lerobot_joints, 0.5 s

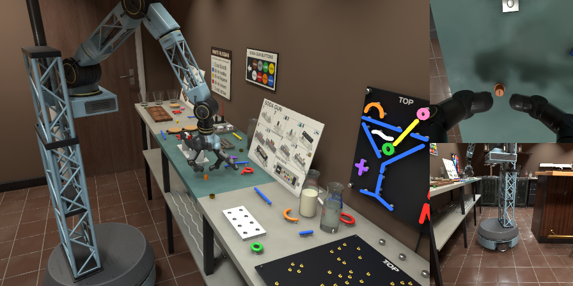R joints 67 50 7 104 -7 29 -35, 379 -563 941, 2 4 -100, 93 -36 0, 21, tips 0 -23 158, 30 124 157, 0 21 160, -30 124 157. Torso joints 679. Base. Camera -291 -1566 1554, 54 76 -37, 81 -58 0
{"j1.pos": 66.8, "j2.pos": 49.9, "j3.pos": 7.1, "j4.pos": 103.5, "j5.pos": -7.0, "j6.pos": 28.6, "j7.pos": -35.0, "grip.pos": 14, "thumb_x.pos": 0.0, "thumb_y.pos": -23.0, "thumb_z.pos": 157.9, "index_x.pos": 30.3, "index_y.pos": 124.4, "index_z.pos": 157.3, "middle_x.pos": 0.0, "middle_y.pos": 20.9, "middle_z.pos": 160.2, "ring_x.pos": -30.3, "ring_y.pos": 124.2, "ring_z.pos": 157.4, "t1.pos": 679.3, "forward.pos": 0.0, "left.pos": 0.0, "turn_left.pos": 0.0}

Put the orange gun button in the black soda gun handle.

{"j1.pos": 64.6, "j2.pos": 49.5, "j3.pos": 5.2, "j4.pos": 104.4, "j5.pos": -8.1, "j6.pos": 26.9, "j7.pos": -32.6, "grip.pos": 13, "thumb_x.pos": 0.0, "thumb_y.pos": -23.3, "thumb_z.pos": 157.5, "index_x.pos": 30.3, "index_y.pos": 123.8, "index_z.pos": 157.5, "middle_x.pos": 0.0, "middle_y.pos": 21.0, "middle_z.pos": 159.5, "ring_x.pos": -30.3, "ring_y.pos": 124.5, "ring_z.pos": 157.1, "t1.pos": 679.4, "forward.pos": 0.1, "left.pos": 0.0, "turn_left.pos": 0.0}
